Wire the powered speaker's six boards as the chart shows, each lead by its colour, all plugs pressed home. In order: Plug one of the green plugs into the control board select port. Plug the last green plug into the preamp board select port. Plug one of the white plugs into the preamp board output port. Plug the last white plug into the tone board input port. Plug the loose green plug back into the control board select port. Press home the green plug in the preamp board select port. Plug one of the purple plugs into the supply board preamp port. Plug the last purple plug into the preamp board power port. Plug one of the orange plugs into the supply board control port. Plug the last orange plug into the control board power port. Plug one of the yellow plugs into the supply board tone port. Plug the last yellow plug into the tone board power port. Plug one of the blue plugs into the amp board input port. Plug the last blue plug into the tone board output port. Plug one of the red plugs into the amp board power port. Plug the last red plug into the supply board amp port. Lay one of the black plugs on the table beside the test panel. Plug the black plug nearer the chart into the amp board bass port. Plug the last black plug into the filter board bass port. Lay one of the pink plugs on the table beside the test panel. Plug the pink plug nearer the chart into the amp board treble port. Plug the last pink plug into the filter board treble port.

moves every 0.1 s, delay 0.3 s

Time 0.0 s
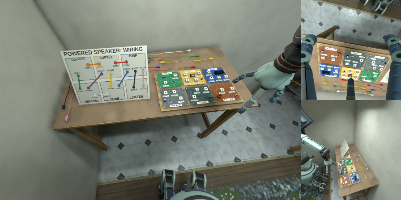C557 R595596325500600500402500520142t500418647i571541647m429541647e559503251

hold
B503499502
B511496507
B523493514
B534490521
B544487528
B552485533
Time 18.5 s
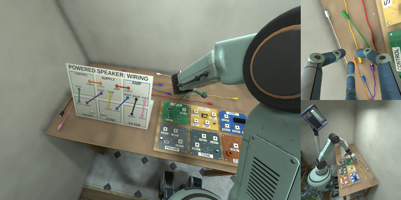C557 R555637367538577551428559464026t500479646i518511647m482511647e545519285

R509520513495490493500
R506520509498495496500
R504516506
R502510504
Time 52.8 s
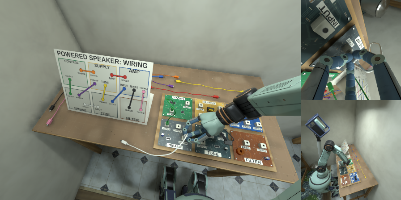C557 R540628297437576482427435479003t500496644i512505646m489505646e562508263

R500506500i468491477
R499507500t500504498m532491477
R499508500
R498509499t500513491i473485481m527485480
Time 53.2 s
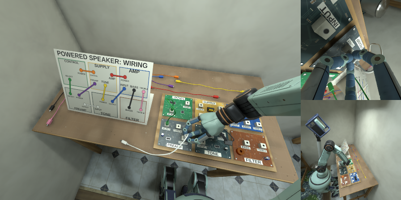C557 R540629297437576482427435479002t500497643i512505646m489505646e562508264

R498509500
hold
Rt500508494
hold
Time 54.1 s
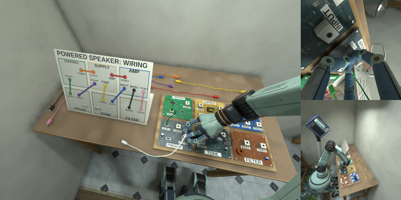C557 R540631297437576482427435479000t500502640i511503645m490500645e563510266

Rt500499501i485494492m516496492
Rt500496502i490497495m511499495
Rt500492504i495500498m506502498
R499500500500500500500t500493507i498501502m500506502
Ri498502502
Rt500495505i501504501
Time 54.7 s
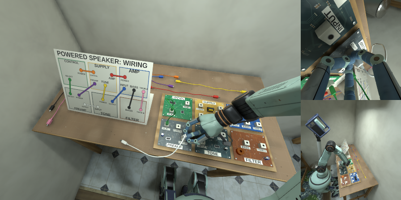C557 R541632297437576482427435479000t500501640i510503644m489500645e563510266

Rt500498501i492499497m510498496
Ri492499496
Rt500497500m509498496
R499499500t500493501i496501498m504501497
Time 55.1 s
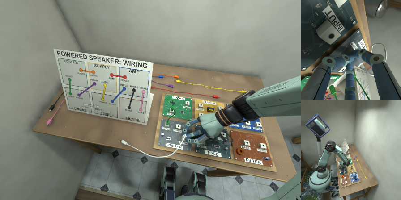C557 R541631297437576482427435479001t500499644i512504646m488504647e563510266

R500497500t500486503i501505500m498504499
R500495500t500483503i505506500m495507500
R499494500t500485503i505507501
R498494498500501499500i504505501m495505502
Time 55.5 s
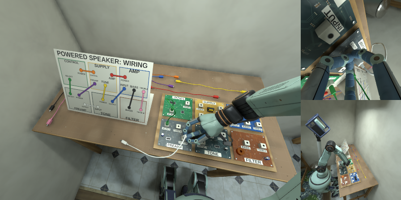C557 R541631296437576482427435479004t500495643i512503646m488503646e563509265

R498494497t500498501i502502501m498502501
R497497498
R497499499i500499500
hold
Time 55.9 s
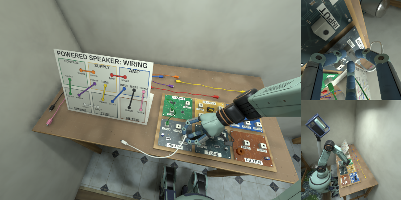C557 R540628296438577483426436479023t500480647i517510647m483510647e562508262

hold
Rt500503500i497499500m503498500
R500500501500500499500t500506500i495497500m505497500
Rt500506500
Rt500506500i495497500m506497500
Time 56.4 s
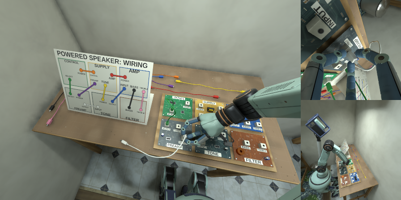C557 R539628296438576483426436479023t500481647i517509647m483510647e562507262

Rt500506499i495497499m501499499
Rt500506500i499500500
Rt500506500i499500499
R500500500t500502498i494497497m506497497
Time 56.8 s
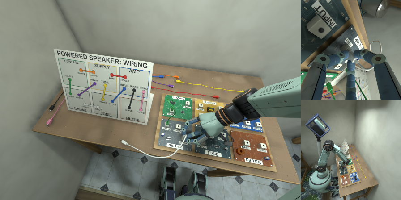C557 R539628296439577483426436479012t500488647i513507648m487508648e561507261

Rt500507495i485492492m515492493
Rt500510493i481490489m519490490
hold
R500501500
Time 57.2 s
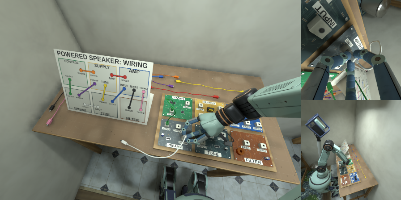C557 R539628296439577483426436479008t500492646i512506647m487507647e561507261

R500502501i482493489m518493490
R500503501i481493489
R499505501t500510494i479492487m520492488
R499507500t500511494i477490485m523490486
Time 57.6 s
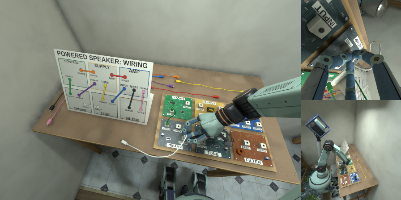C557 R539628296439577483426436479005t500494645i511505647m488505647e561507262

R499508500t500512493i475488483m525489484
R499507500
R498507500500500500500t500509494i476489484
Rt500508495m524489484
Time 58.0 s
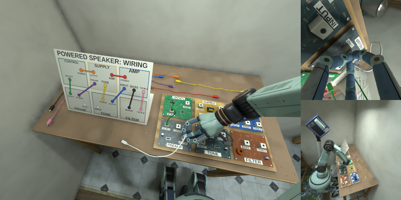C557 R540629296438577483426436479003t500496644i511506646m488506646e562508263

Rt500507496i475489484
hold
hold
R497503500t500504498i481493490m518493490
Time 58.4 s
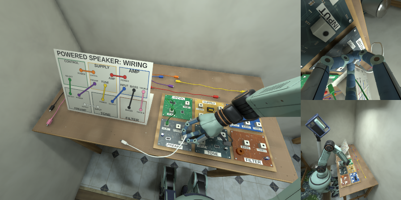C557 R540630296438577483426436479002t500498642i511505646m488507646e562508264

R497500499t500501500i494498498m506498498
R498499500t500499500i501501500m499501500
R500497500t500497500i502502500m497502500
R505492501t500494499i504503499m496503499
R509485503t500485501i507506499m492506499
R514476504500500498500t500486503m494504500
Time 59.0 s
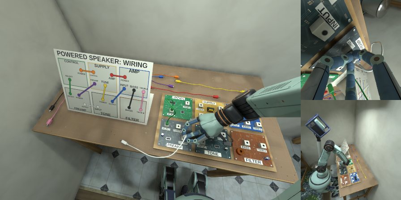C557 R540629296438577483426436479006t500496643i513505647m487507647e562508263

R518467505501500497500t500490503i503503500m498502500
R520458505501500497500t500495502
R521452505501499497500
R517455503
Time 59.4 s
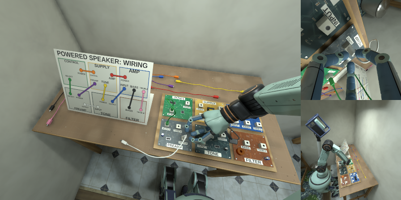C557 R545621297440578483425438479025t500482645i519511646m480511646e560505255

R512462501499500501500
R507473500498500504500
R504484500498500505500
R502492500
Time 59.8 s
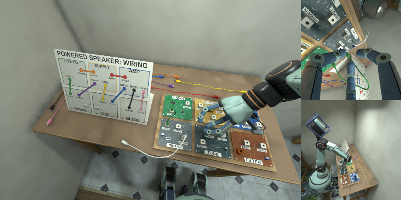C557 R553601299443580484423440478027t500479646i519511646m481511646e556501245

hold
R500500500500499501500
hold
hold
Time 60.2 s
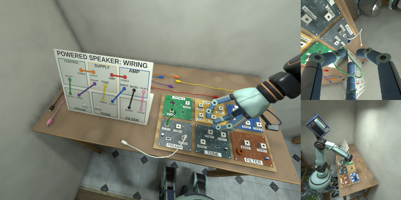C557 R554595299439577483426436480027t500479646i519511646m481511646e556501245

hold
B500501500
B500504500
B500507500
B500510500
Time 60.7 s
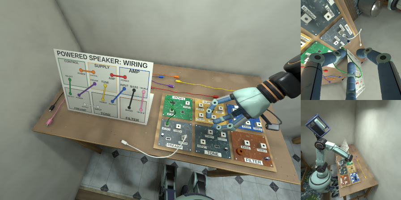C557 R554595299438577482426436479027t500479646i519511646m481511646e557501245

B501513500
B501516500
B501519500
B500521500
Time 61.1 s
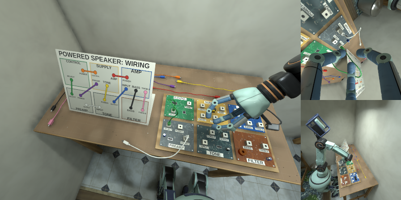C557 R554595299438577482426436479027t500479646i519511646m481511646e556501246

B500523500
B501525500
B501528500
B501530499
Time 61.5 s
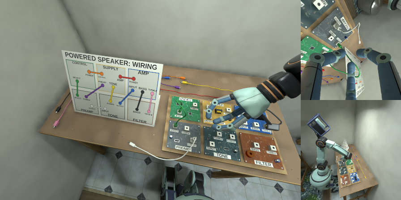C557 R554595299438577482426436479027t500479646i519511646m481511646e555501246

B501532499
B501533500
B501535500
B502536500
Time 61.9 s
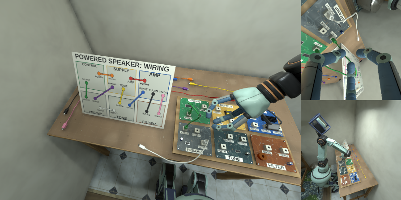C557 R554595299438577482426436479027t500479646i519511646m481511646e555501246

B502537500
B501538500
B501539500
B501540500
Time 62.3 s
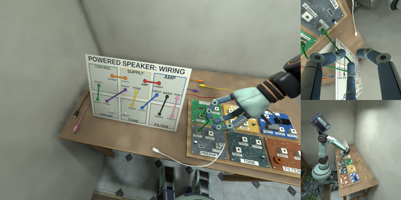C557 R554595299438577482426436479027t500479646i519511646m481511646e555501246

B501539499
R500500500 B502539499
B502539500
B501539500
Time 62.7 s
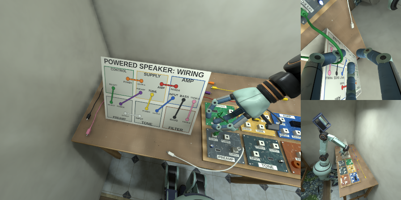C557 R554595299438577482426436479027t500479646i519511646m481511646e555501246

Rt500501500 B501538500
Rm500499501 B501536500
Rt500507499 B501536500
Rt500511498 B501535500
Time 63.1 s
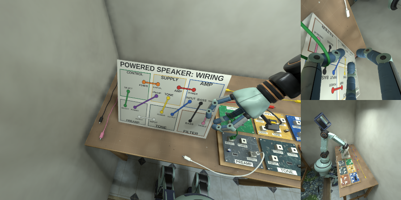C557 R555595299438577482426436479030t500475647i519511646m481511646e555502246

Rt500512498 B501534500
Rt500507499 B501531500
Rt500499500 B501529500
B501527499
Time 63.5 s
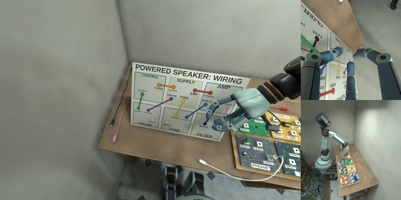C557 R554595299437576483427435480027t500478647i519511646m481510647e555501246

B501525499
B501522500
B501520500
B501518500
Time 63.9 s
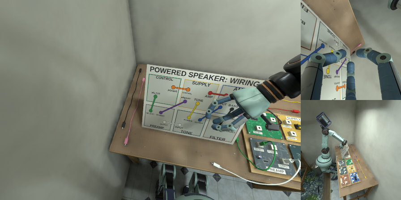C557 R554595299438577482426436479026t500479646i519511646m481510647e555501246

B500515500
B500512500
B500509500
B500506500
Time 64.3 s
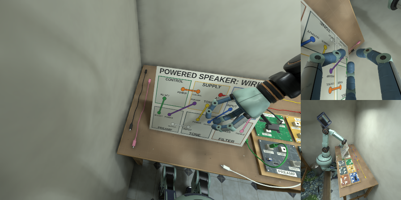C557 R554595299438577482426436479027t500479646i519511646m481510647e556501245

B500504500
hold
hold
hold
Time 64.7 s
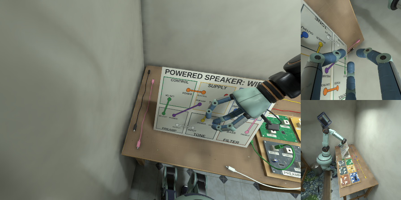C557 R554595299438577482426436479027t500479646i519511646m481510647e557501245

hold
hold
hold
R500497500
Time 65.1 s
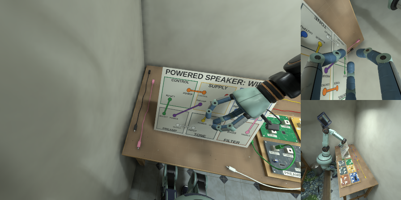C557 R554595299438577482426436479027t500479646i519511646m481510647e557501245

R500491500e500492499
R500485500e501484500
R500480501e501480500
R500476500e499480498
R500475500e499480497
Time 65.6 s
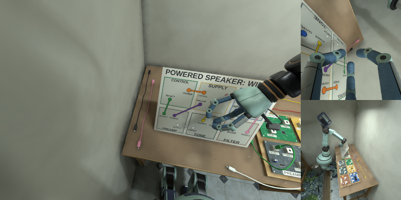C557 R554594299438577483426436479027t500479646i519511646m481510647e557500245

R500478500e500480499
R500479501e500480500
R500480501e500480500
R500481500e500480500
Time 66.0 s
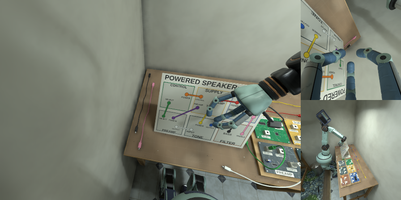C557 R555592300438577483426436479027t500479646i519511646m481510647e557500245

R500480500e500479500
R501479501e501478500
R501480501501500500500e501478501
R500479501e501477500
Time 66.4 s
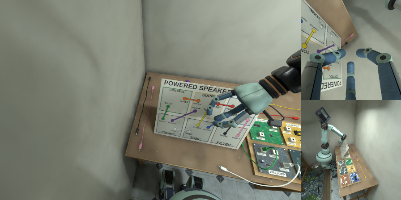C557 R555592301438577483426436479027t500479646i519511646m481510647e557500246

R500480500e501477501
R500481500e502477502
R500481500e502477503
R500485500e503477504
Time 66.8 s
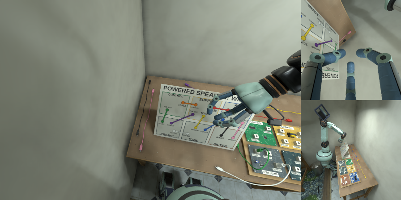C557 R555592302438577483426436478027t500479646i519511646m481510647e557499246

R500491499499500500500e504480505
R500497499
hold
R499500497
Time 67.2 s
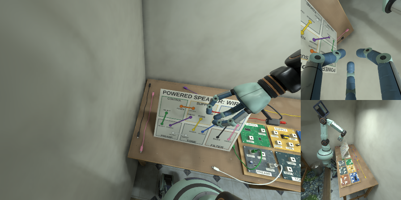C557 R555594302438577483426436478027t500479646i519511646m481510647e559499249

hold
hold
R502502502498503499500
R504505499495507498500
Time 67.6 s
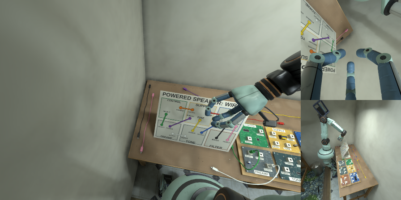C557 R555596302438577483426436479027t500479646i519511646m481510647e559500249

R505508494491513497500
R507512492488519496500
R510516491484525495500
R513519490481530495500
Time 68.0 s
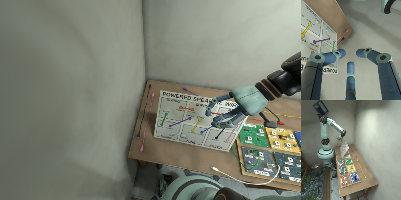C557 R556597301438577483424436488027t500479646i519511646m481510647e559500249

R514520489480531495500
R514520488480531495500
R514518488480532496500
R513517489480532496500
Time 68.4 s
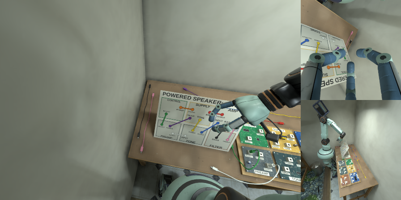C557 R561605297438577488424444535027t500479646i519511646m481510647e561501250

R513516488480531497500
R514515487480531498500
R514514486480532498500
R514514486479532498500
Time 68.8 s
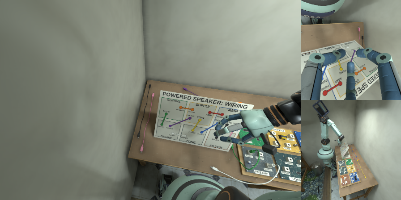C557 R566613292438578495451466580027t500479646i519511646m481510647e565501252

R514515485479531499500
R513516486480531500500
R514516486480532501500
R515515486480532501500
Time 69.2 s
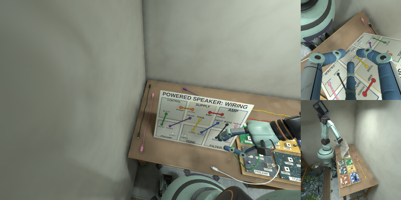C557 R573619286438579501495495600027t500479646i519511646m481510647e569502253

R515516486480531502500
R514516485479532503500
R514519485479532503500
R514522485480531503500
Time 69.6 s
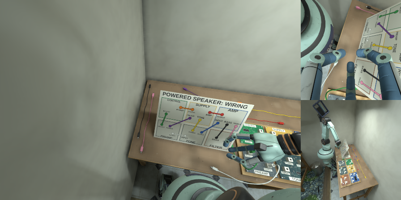C557 R579626280438578507542525587027t500479646i519511646m481510647e578504255

R514528486480531504500
R514535487480531505500
R513541487481530505500
R512546487481529505500
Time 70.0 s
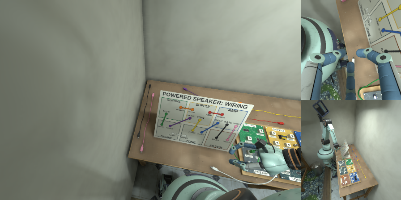C557 R585636273438578513573550546027t500479646i519511646m481510647e591509255

R510547489484524504500
R509544492488519503500
R506537496492513502500
R504529498496507501500
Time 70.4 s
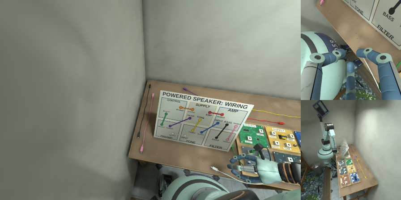C557 R591655268438576519577564494027t500479646i519511646m481510647e613524257

R501520499
R501512500499500499500
R500505500
hold
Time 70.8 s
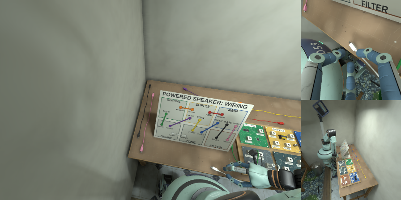C557 R593670266439576521572565475027t500479646i519511646m481510647e625536257

hold
R500500500
hold
hold
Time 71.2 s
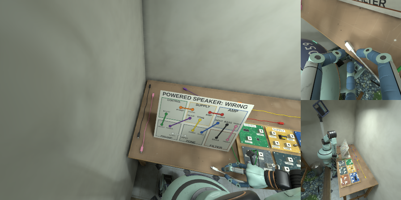C557 R593672266439577520572564475027t500479646i519511646m481510647e625537258

R491504503
R480509506
R479512507500501500500
R485512505
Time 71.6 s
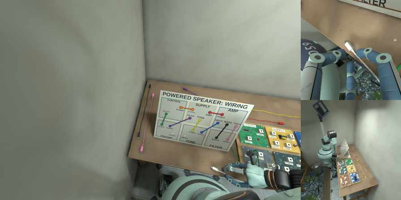C557 R593672266439577521573564475027t500479646i519511646m481510647e625538259

R492511502
R496508501
R499505500
hold
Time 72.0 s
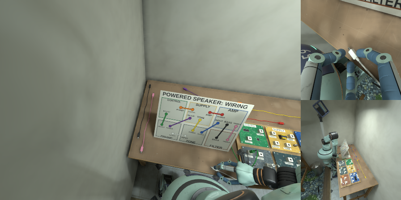C557 R585677269439577521572564474027t500479646i519511646m481510647e627543263

Ri500501501m500502500
hold
Rt500503500i498500501m504500500
R500501501t500505500i496499500m505499500
